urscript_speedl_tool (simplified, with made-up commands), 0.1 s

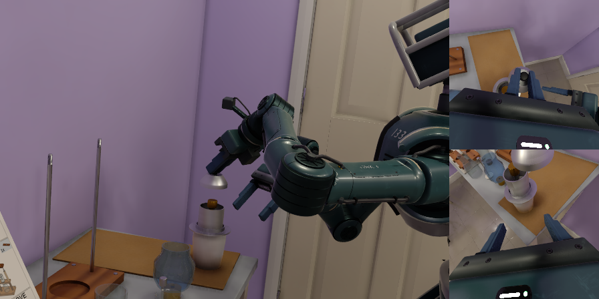R 101 393 1305, -58 64 -50, -65 0 76, 80. L 9 293 1272, -53 72 45, 65 0 76, 16. Base. Camera 515, 2 19 98, 99 -10 0

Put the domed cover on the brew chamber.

right: speedl(in_tool([0.000, 0.000, 0.000, 0.00, 0.00, 0.00]), a=5)
right: rq_move(70)
left: speedl(in_tool([-0.078, -0.072, -0.013, -0.02, -0.03, -0.02]), a=5)
left: rq_move(232)
set_base([0.000, 0.000, 0.00])
